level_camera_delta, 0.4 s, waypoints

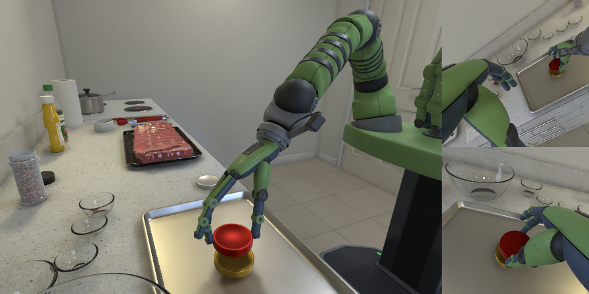R 61 275 362, 8 94 -33, -96 -2 -29, 74, tips 16 43 148, 26 142 130, 7 121 148. L 294 58 294, 0 100 0, 92 0 39, 118, tips 15 27 141, 23 -110 144, 6 -110 144. Camera 1243, 0 33 94, 100 -1 0

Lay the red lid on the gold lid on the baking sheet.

R505521492500500500485t500505499i499500500m500493501 L500500500500500500500
